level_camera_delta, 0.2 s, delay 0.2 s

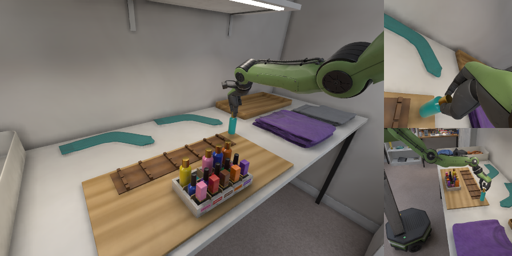R 197 290 739, 14 99 1, -10 0 100, 5, tips 15 33 124, 15 62 125, 7 44 69, -10 41 61. Base. Camera 418, 2 45 89, 100 -3 0

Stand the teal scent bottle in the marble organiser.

R453429452499487495495t501515495i503485495m500500497r500501496 B500500500
